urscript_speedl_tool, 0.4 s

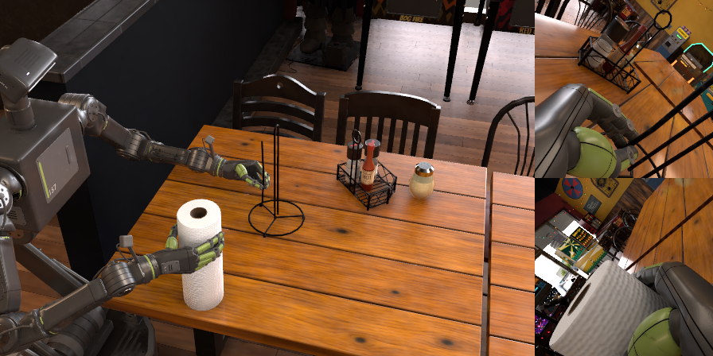R -174 1033 1173, 36 0 93, 93 0 -36, 96, tips 15 -7 123, 21 105 124, 4 105 124, -12 104 122, -28 103 103. L -25 1175 1545, 56 17 -81, -82 0 -57, 1, tips 15 -39 124, 24 -55 125, 6 -55 124, -10 -43 56, -22 -41 51. Camera 1259, 0 60 80, 100 1 0

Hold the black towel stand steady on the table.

speedl(in_tool([0.008, -0.001, 0.001, 0.00, 0.00, 0.00]), a=5) # right
rq_move(45) # right
set_thumb([-0.001, 0.011, 0.003]) # right
set_index([-0.001, -0.012, 0.002]) # right
set_middle([0.000, -0.012, 0.004]) # right
set_ring([0.000, 0.000, 0.000]) # right
set_little([0.000, -0.011, 0.006]) # right
speedl(in_tool([0.000, 0.000, 0.000, 0.00, 0.00, 0.00]), a=5) # left
rq_move(254) # left
set_thumb([0.000, 0.000, 0.000]) # left
set_index([0.000, 0.000, 0.000]) # left
set_middle([0.000, 0.000, 0.000]) # left
set_ring([0.000, 0.000, 0.000]) # left
set_little([0.000, 0.000, 0.000]) # left
